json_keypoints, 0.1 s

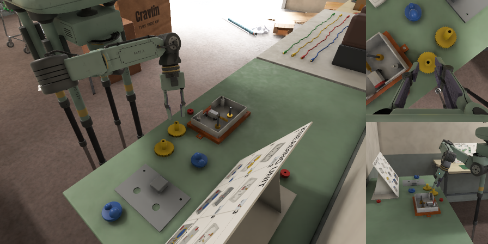R 580 23 80, 31 -24 -92, -61 -79 0, 36. Base. Camera 1060 -445 622, -52 54 -66, 74 67 -3
{"arm": {"points": [542.0, 52.1, 190.7, 596.8, 45.5, 80.4, 562.2, 0.9, 80.4]}, "base": [0.0, 0.0, 0.000]}

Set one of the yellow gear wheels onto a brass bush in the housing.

{"arm": {"points": [542.7, 51.2, 187.2, 597.3, 44.7, 76.9, 562.8, 0.1, 76.9]}, "base": [-0.1, 0.0, 0.000]}
